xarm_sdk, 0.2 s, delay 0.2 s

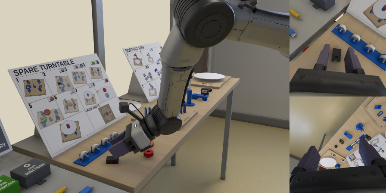R 532 101 1175, 0 0 -100, 0 100 0, 94. L 251 734 848, 28 80 -53, 94 -33 0, 38. Base. Camera -443 905 1217, 90 -34 -29, -36 -93 -1
right.set_servo_cartesian([532.0, 101.2, 1175.0, 179.9, 0.0, -180.0])
right.set_gripper_position(850)
left.set_servo_cartesian([251.3, 733.8, 847.8, 179.6, -58.2, 71.0])
left.set_gripper_position(341)
base.move(0.0, 0.0, 0.0)

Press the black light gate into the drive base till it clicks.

right.set_servo_cartesian([532.0, 101.1, 1175.0, 180.0, 0.0, -180.0])
left.set_servo_cartesian([252.5, 733.3, 828.4, 179.7, -58.2, 71.0])
